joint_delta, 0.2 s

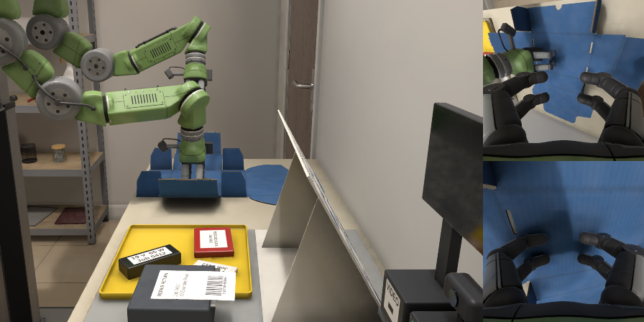R joints -14 -3 31 66 47 -111 -39, 476 -47 6, 0 19 -98, -1 98 19, 43, tips 18 -30 130, 18 29 130, -18 29 130, -18 -30 130. L joints 1 -16 60 71 86 -148 -19, 472 100 177, 1 -41 -91, -1 91 -41, 44, tips 19 30 130, 18 -30 131, -18 -30 131, -18 30 131. Torso joints 779. Base. Camera 574 -1304 456, 2 96 -29, 100 -2 1

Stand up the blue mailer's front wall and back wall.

R506501491496503513484506t500494503i500500500m500500500r500498502 L501503507490506493505501t500500500i500500500m500500500r500500500 B500500500
